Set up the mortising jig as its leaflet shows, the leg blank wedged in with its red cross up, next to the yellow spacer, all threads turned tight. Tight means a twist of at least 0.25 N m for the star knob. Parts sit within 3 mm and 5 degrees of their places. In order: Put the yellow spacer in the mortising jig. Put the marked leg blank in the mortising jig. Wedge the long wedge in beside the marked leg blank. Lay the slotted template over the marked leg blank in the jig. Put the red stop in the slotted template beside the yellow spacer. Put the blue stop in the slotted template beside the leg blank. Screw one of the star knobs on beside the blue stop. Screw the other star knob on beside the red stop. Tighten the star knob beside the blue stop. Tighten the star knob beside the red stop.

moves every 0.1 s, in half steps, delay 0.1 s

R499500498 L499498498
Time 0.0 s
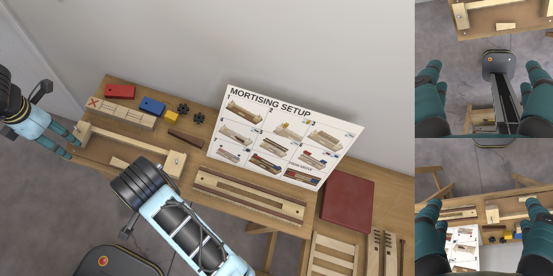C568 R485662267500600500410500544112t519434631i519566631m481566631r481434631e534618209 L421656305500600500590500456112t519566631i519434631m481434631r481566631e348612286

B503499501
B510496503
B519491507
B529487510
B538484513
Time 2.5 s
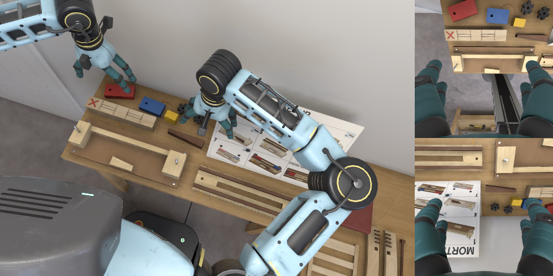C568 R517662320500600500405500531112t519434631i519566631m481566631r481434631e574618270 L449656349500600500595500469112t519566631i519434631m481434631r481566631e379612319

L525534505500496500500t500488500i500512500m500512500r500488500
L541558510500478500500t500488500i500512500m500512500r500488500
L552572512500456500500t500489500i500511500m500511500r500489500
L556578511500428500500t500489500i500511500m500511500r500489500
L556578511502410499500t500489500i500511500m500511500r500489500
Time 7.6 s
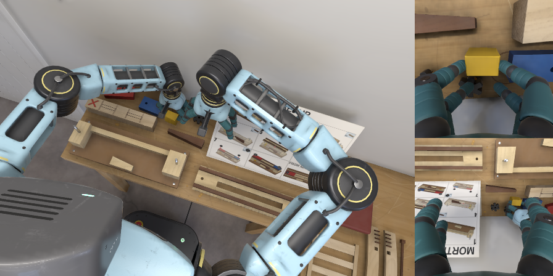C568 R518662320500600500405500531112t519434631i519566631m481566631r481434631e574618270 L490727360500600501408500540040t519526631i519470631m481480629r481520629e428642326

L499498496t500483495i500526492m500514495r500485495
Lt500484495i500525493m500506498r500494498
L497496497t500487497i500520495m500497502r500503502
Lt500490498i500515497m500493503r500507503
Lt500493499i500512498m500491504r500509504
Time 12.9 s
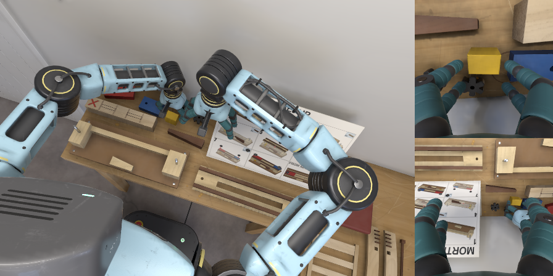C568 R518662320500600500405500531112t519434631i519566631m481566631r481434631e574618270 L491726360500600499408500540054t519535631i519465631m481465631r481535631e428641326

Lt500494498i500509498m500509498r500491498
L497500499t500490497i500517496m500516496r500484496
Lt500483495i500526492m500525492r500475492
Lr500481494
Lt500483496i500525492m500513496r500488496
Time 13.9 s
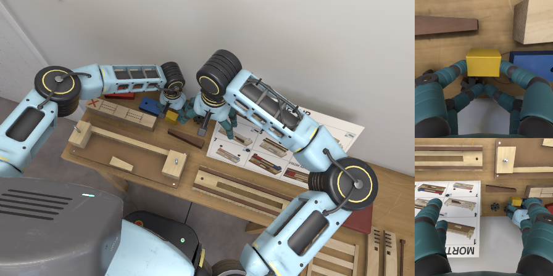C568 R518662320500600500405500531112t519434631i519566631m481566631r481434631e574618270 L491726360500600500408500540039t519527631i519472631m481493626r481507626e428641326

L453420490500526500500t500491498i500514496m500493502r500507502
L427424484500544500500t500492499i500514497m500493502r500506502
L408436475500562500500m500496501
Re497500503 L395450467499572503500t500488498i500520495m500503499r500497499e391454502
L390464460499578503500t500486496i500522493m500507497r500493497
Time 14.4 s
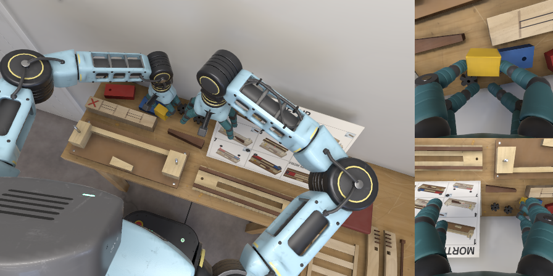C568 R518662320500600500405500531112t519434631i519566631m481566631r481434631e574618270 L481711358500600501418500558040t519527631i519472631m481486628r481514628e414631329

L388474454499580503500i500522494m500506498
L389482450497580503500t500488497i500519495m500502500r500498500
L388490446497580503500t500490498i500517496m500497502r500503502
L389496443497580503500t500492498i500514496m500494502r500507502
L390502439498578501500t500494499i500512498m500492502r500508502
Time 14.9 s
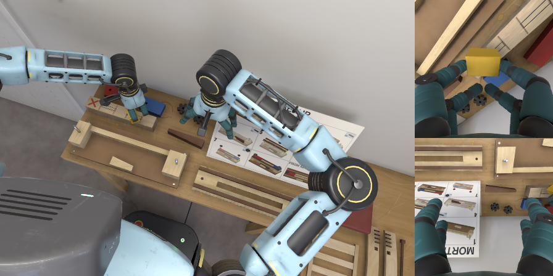C568 R517662320500600500405500531112t519434631i519566631m481566631r481434631e574618270 L459706349500600501461499592039t519527631i519471631m481490627r481509627e390625326

L390508435499576503500t500495499i500510498m500492502r500508502
L392514432499572503500t500493499i500513498m500497501r500503501
L398520432499564503500t500489497i500519495m500505498r500495498
L409526439499554503500t500484496i500526492m500513495r500487495
L429532449498538501500t500483495m500513495r500487495
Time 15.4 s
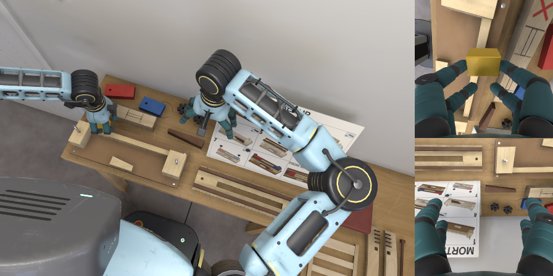C568 R517662320500600500405500531112t519434631i519566631m481566631r481434631e574618270 L436708336500600501513499599039t519527631i519472631m481484629r481516629e368627314

L450536464496522501500t500485496i500524493m500507498r500493498
L472530478498510501500t500488497i500520494m500498501r500502501
L487518487499504503500t500491498i500515496m500493503r500507503
Lt500493499i500512497m500490503r500510503
L501500496t500495499i500510498m500490503r500510503
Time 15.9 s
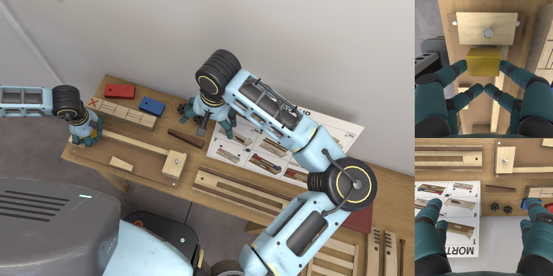C568 R517662320500600500405500531112t519434631i519566631m481566631r481434631e574618270 L426714329500600500530500595039t519527631i519472631m481491627r481509627e360630306

Li500509498
Lt500492498i500514497m500501500r500499500
Lt500487497i500520494m500508497r500492497
Lt500484495i500526491m500514494r500486494
Lm500511495r500489495
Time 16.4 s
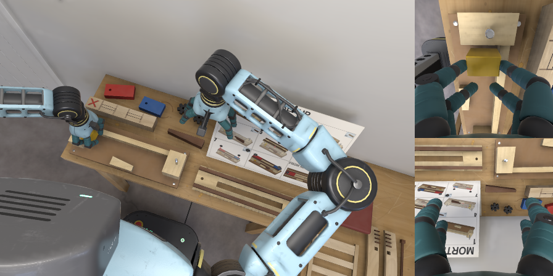C568 R517662320500600500405500531112t519434631i519566631m481566631r481434631e574618270 L426714329499600500530500595039t519527631i519472631m481485628r481515629e360630306

L502498499t500486496i500523493m500504499r500496499
Lt500488497i500520494m500497502r500503502e504494507
Lt500490498i500517496m500494503r500506503
L501500497t500492499i500514497m500492503r500508503
Lt500493499i500512498m500492503r500508503
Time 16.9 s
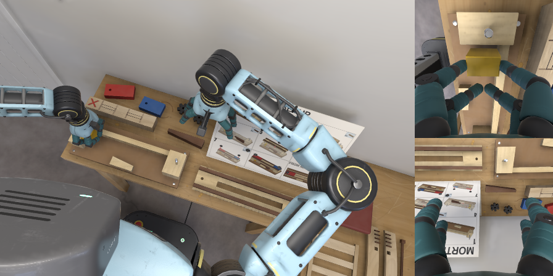C568 R517662320500600500405500531112t519434631i519566631m481566631r481434631e574618270 L426714329499600500530500595039t519527631i519472631m481491627r481509627e360629307

Lt500493499
Lt500491498i500515496m500499500r500500499
L499502498i500516496m500502499r500498499
L498506501t500490498i500517496m500504499r500497499
L496510501t500489497i500518495m500505498r500496499
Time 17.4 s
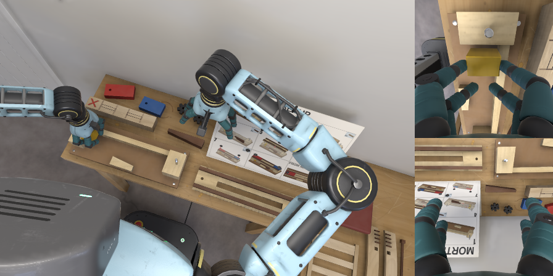C568 R517662320500600500405500531112t519434631i519566631m481566631r481434631e574618270 L426714329499600500530500595039t519527631i519472631m481484629r481515628e360629307

L496510501t500488497i500519495
L496510501t500489497i500517495m500501499r500498499
L497510503t500490498i500516496m500499501r500501500
L498512501t500491498i500515496m500497501r500503501
L500512500t500492498m500497501
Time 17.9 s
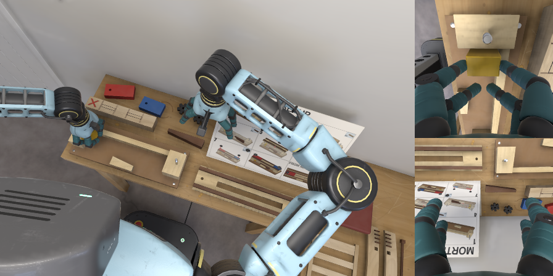C568 R517662320500600500405500531112t519434631i519566631m481566631r481434631e574618270 L425717330499600500530501595039t519527631i519472631m481488627r481512627e360630307

L499514498i500514497
L499512498t500491498i500515496r500501500
L499512498t500489497i500518495m500502499r500498499
L498512501i500519495m500504499r500496499e505512503
L498512501t500488497i500520494r500495498e503512501
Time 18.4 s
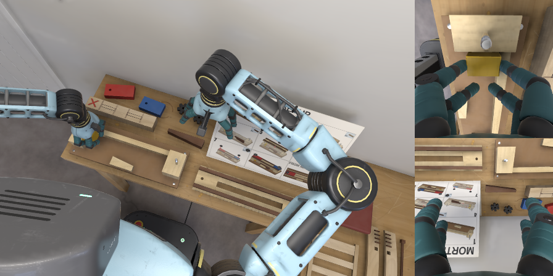C568 R517662320500600500405500531112t519434631i519566631m481566631r481434631e574618270 L425720330499600500530501595039t519527631i519472631m481486628r481514628e361630308

L498512501m500503499
L500508500i500519495r500499500
L500506500t500492498i500514496m500499500r500501500
Lt500497499i500505499m500499500
L499498498t500501500i500499500m500498500
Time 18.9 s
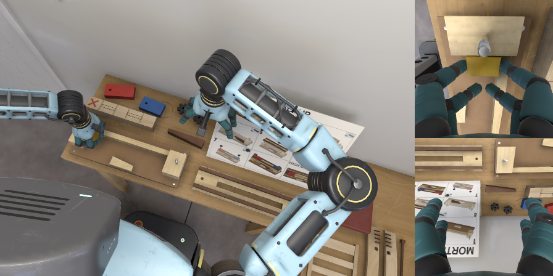C568 R517662320500600500405500531112t519434631i519566631m481566631r481434631e574618270 L425722331499600500530501595039t519527631i519472631m481490627r481510627e361632308

Lt500503500i500497500m500497500r500503500
Lt500505500i500495500m500495501r500505501
Lt500511500i500489500m500481503r500520503
Lt500507501i500493500m500480504r500520504
Lt500503500i500498500m500483503r500517503
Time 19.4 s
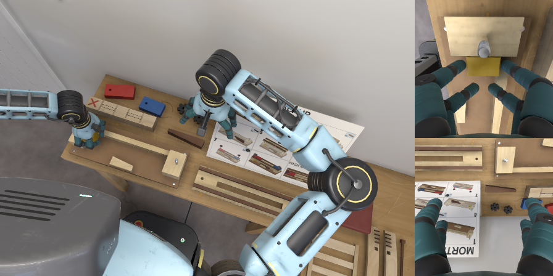C568 R517662320500600500405500531112t519434631i519566631m481566631r481434631e574618270 L425722331499600500530500595052t519533631i519466631m481482628r481517628e361632308

Lt500499500m500490501r500510501
hold
Lm500497500r500503500
hold
hold
L502480499
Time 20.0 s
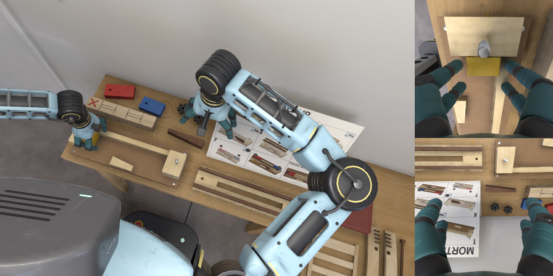C568 R517662320500600500405500531112t519434631i519566631m481566631r481434631e574618270 L425722331499600500530500595057t519536631i519463631m481465631r481535631e361632308

L505462503m500499500r500501500
L518448522
L533448544
L555468579
L572490605
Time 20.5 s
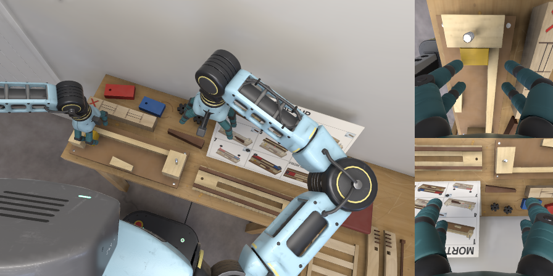C568 R517662320500600500405500531112t519434631i519566631m481566631r481434631e574618270 L428714335499600500530500595057t519536631i519463631m481464631r481536631e362630308

L576512612501500497500e597502574
L571526601
L553532573
L534532548
L518522524
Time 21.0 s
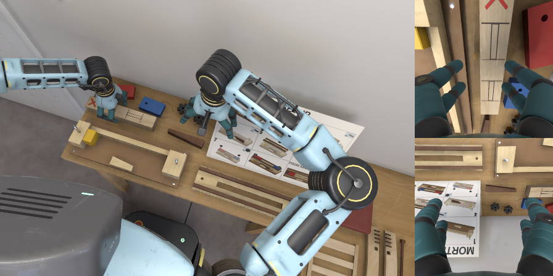C568 R517662320500600500405500531112t519434631i519566631m481566631r481434631e574618270 L441718355500600499530501595057t519536631i519463631m481464631r481536631e379631321

hold
L503504501
hold
L499500498
hold
hold
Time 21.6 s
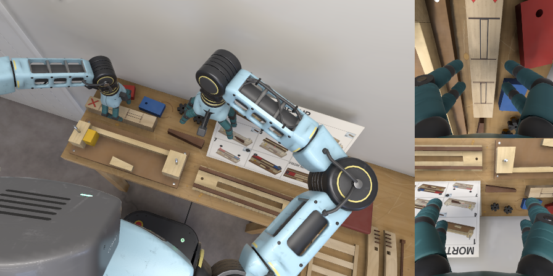C568 R517662320500600500405500531112t519434631i519566631m481566631r481434631e574618270 L443720358500600500530500595057t519536631i519463631m481464631r481536631e383632323

hold
L499504498
L499508498
L499512498
L499514498
L501514497
L501514497
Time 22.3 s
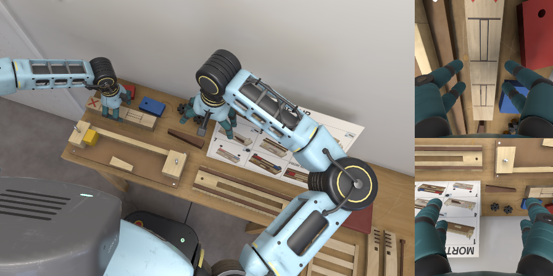C568 R517662320500600500405500531112t519434631i519566631m481566631r481434631e574618270 L443722358500600500530500595057t519536631i519463631m481464631r481536631e383633323

L501512497
L499512498
L499514496
L499514496t500494500i500506500m500506500r500494500
Lt500497500i500502500m500502500r500498500
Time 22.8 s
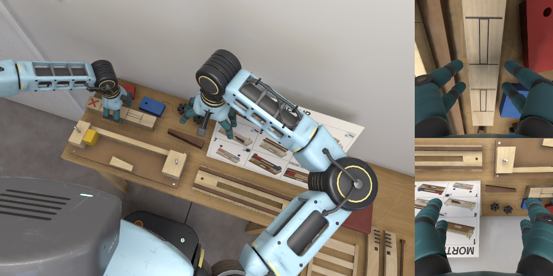C568 R517662320500600500405500531112t519434631i519566631m481566631r481434631e574618270 L443725358500600500530500595057t519536631i519463631m481464631r481536631e384635323

L501506497t500492499i500512498m500512499r500488499
Lt500495500i500505500m500504500r500496500
Lt500495500i500505500m500505500r500495500
Lt500496499i500507499m500507499r500493499
Lt500486496i500523493m500523494r500477494
Lt500477492i500535485m500535485r500465486
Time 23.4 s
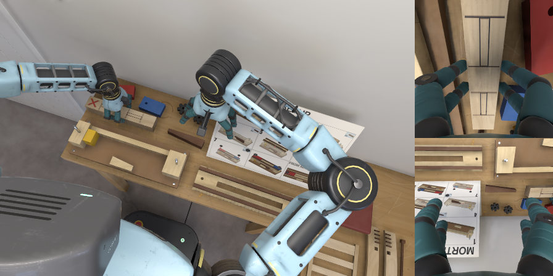C568 R517662320500600500405500531112t519434631i519566631m481566631r481434631e574618270 L443727358500600500530500595040t519528631i519472631m481472631r481528631e384635324

L499498498t500475491i500538483m500538483r500462483
L499488498i500537483
L499472498
L505448484
L513424462
L521410430
Re497500503 L531408402e480460492
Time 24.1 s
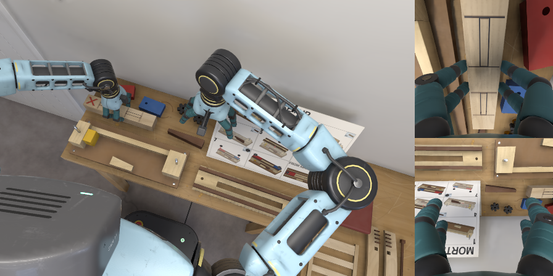C568 R517662320500600500405500531112t519434631i519566631m481566631r481434631e574618270 L443721356500600500530500595038t519527630i519473631m481473631r481527631e382633323

L538418378e487462494
L543436366
L542458369
L537484381
L527506407
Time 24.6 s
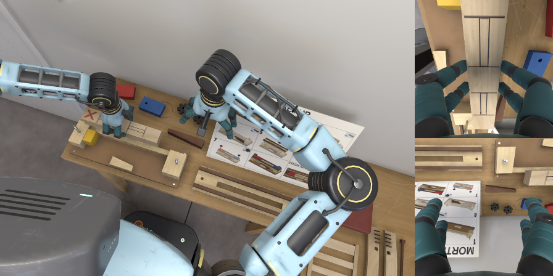C568 R517662320500600500405500531112t519434631i519566631m481566631r481434631e574617270 L451706333500600501530499595038t519527630i519473631m481473631r481527631e379626321

L518522438
L510524465
L503516484
hold
hold
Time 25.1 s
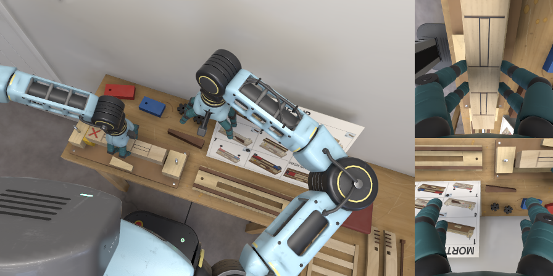C568 R517662320500600500405500531112t519434631i519566631m481566631r481434631e574618270 L455709320500600500530500595038t519527630i519473631m481473631r481527631e383628323

hold
hold
L501502497
L502506499
L501510497
L499510498
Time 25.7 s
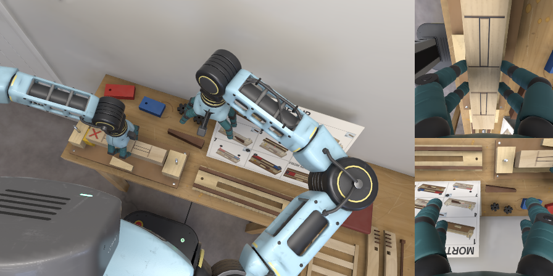C568 R517662320500600500405500531112t519434631i519566631m481566631r481434631e574617270 L455710320500600500530500595038t519527630i519473631m481473631r481527631e383629323

L499510498
L499510498
L501510497
L501510497
L499512498
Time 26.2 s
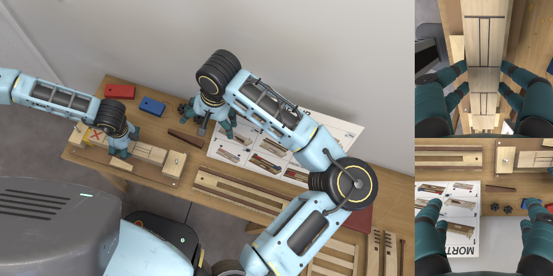C568 R517662320500600500405500531112t519434631i519566631m481566631r481434631e574617270 L455713321500600500530500595038t519527630i519473631m481473631r481527631e384630324

L499512498
L499512496
L499510496
L501510496
L501510497
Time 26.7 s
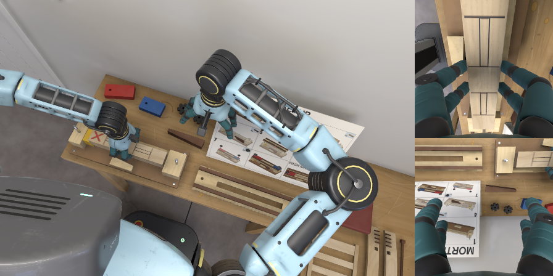C568 R517662320500600500405500531112t519434631i519566631m481566631r481434631e574617270 L455716320500600500530500595038t519527630i519473631m481473631r481527631e384631324

L501510497
L499510498
L499510498e505500503
L499510498e505500503
L500510500e507504502
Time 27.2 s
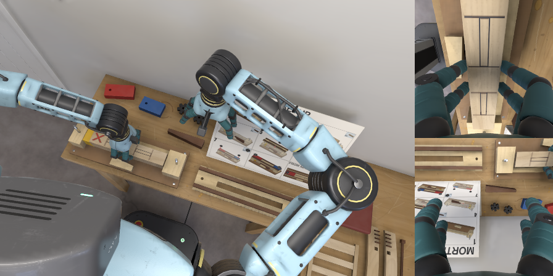C568 R517662320500600500405500531112t519434631i519566631m481566631r481434631e574618270 L455719320500600500530500595038t519527630i519473631m481473631r481527631e385633324

L501510502e507504502
L501510502
L500510500
L499508498
L501506497t500482495i500529489m500529489r500471489
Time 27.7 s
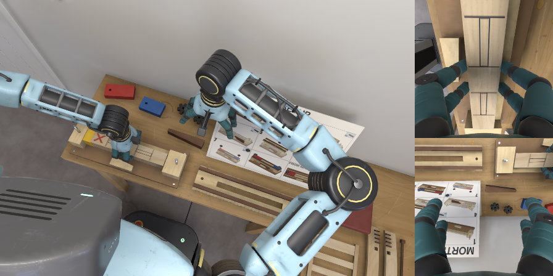C568 R517662320500600500405500531112t519434631i519566631m481566631r481434631e574618270 L455722321500600500530500595038t519527630i519473631m481473631r481527631e386633324

Lt500494499i500510498m500510498r500490498
Lt500501500i500499500m500499500r500501500
L499498498t500503500i500497500m500497500r500503500
Lt500505500i500495500m500495500r500505500
Lt500508500i500492500m500492500r500508500
Lt500506500i500494500m500494500
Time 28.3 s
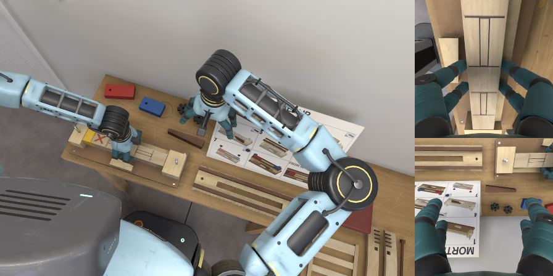C568 R517662320500600500405500531112t519434631i519566631m481566631r481434631e574618270 L455722321500600500530500595046t519531630i519469631m481469631r481531631e386634325

Lr500504500
hold
hold
R511514488t500506500i500494500m500494500r500506500 L501482497
R524532477500498500500t500512500i500488500m500488500r500512500 L506466500t500495500i500505500m500505500r500495500
R544560461500486500500t500511500r500511500 L529454512
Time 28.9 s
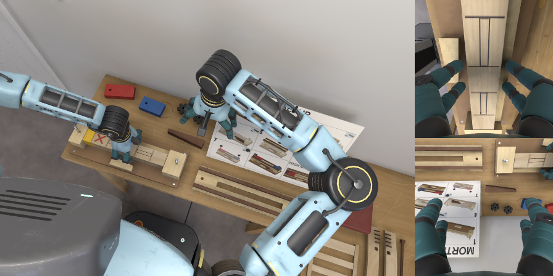C568 R518663320500600500405500531112t519436631i519565631m481565631r481435631e574618270 L455722321500600500530500595057t519537630i519464631m481464631r481537631e386634324

R561580447500472500500t500502501i500496501m500496501r500504501 L556456524500502500500i500505500m500505500r500495500
R570594437500450500500t500514502i500478502m500478502r500522502 L595468539500504500500t500496501i500505500m500505500r500495500
R573598434500434500500t500505500i500493501m500493501r500507501 L626482545t500496501i500505500m500505500r500495500
R570596437500420500500t500518499i500473499m500474499r500526499 L650496546500506500500t500496500e646514522
R568594438500414500500t500495498i500508498m500508498r500492498 L658508541500506500500t500494498i500510498m500510498r500490498e657520510
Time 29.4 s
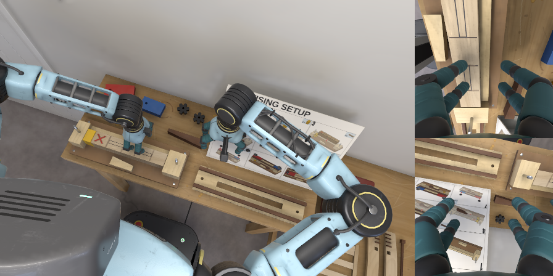C568 R529678310500600500400500508076t519453633i519545633m481545633r481456633e584626257 L468714327500600500532500595043t519530631i519470631m481470631r481530631e397632328

R564590439499412498500m500510498 L661518530501508497500t500499500i500501500m500501500r500499500
R562590440499410498500i500515498 L657528518501506497500t500491498i500513497m500513497r500487497
R561590442499410498500 L645532506501506497500t500501501i500497501m500497501r500502501
R561592442500410500500 L623536496
R563594442500412500500 L589536490503504497500
